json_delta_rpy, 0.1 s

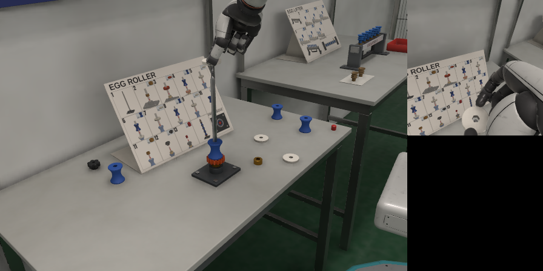R 647 170 352, 40 24 -89, 48 -88 -2, 27, tips 23 32 156, 24 97 156, 9 64 89, -14 62 80, -31 59 72. Base. Camera 99 982 617, 52 -73 -44, -83 -56 -5

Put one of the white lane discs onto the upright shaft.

{"arm": {"position": {"x": 0.1, "y": 0.3, "z": -7.0}, "grip": 0.09}}
